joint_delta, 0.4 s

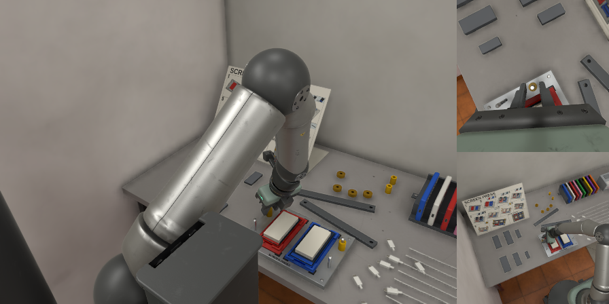R joints 112 41 25 115 20 19 -90, 105 -495 44, 37 -16 -91, -39 -92 1, 26. Torso joints 526. Camera -318 177 757, 54 -64 -55, -79 -62 -5

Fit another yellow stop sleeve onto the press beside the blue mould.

R494454477470507557548500
